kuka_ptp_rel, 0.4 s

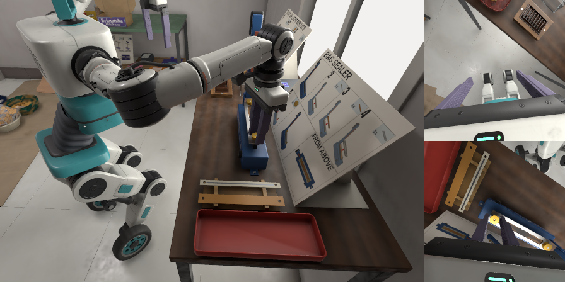R joints 37 106 -30 91 -77 98 -164, 309 -596 99, 0 0 -100, 39 92 0, 33. L joints 127 13 -92 90 -54 97 -102, 373 6 210, 0 0 -100, 0 -100 0, 128. Torso joints 214. Base. Camera -115 -870 504, 51 55 -66, 74 -67 1

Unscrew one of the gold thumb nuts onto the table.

R: PTP_REL {A1 -2.38, A2 1.24, A3 0.91, A4 -0.03, A5 1.37, A6 -1.35, A7 47.75}
